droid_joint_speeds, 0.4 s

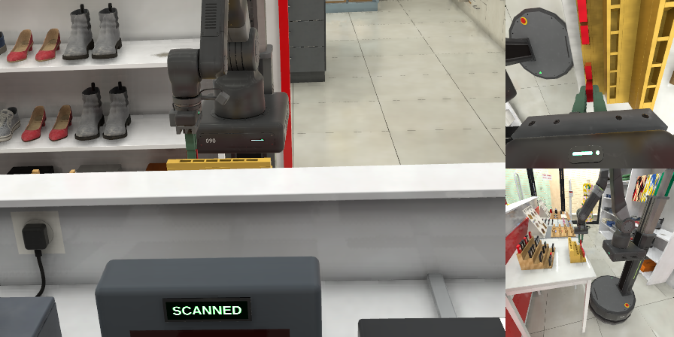R joints 3 34 116 0 31 -94, 393 -80 81, -1 0 -100, 100 2 -1, 11. Torso joints 475. Base. Camera 2020 252 751, -91 -10 -40, -9 99 -5

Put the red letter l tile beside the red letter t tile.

[0.00, 0.04, 0.01, 0.00, -0.05, 0.00, 0.94, 0.000, 0.000, 0.000, 0.000]
